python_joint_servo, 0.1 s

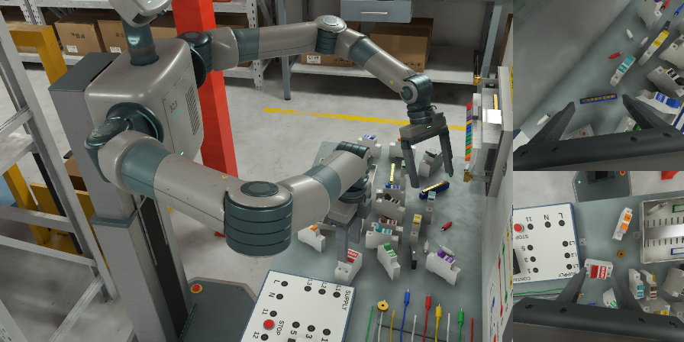R joints 100 34 -112 111 -87 72 -85, 558 -152 97, -1 0 -100, 34 94 0, 58. L joints 84 39 -98 80 -88 54 -10, 763 207 52, 26 -31 -91, -77 -64 0, 114. Torso joints 768. Base. Camera 624 -988 977, -25 76 -61, 97 24 -9
right.servo_j([1.753, 0.594, -1.948, 1.935, -1.522, 1.260, -1.492])
right.gripper.move(0.058)
left.servo_j([1.473, 0.672, -1.712, 1.390, -1.543, 0.943, -0.175])
left.gripper.move(0.114)
torso.move(0.768)
base.move(0.000, 0.000, 0.000)

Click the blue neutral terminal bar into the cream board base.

left.servo_j([1.453, 0.653, -1.714, 1.363, -1.551, 0.927, -0.172])
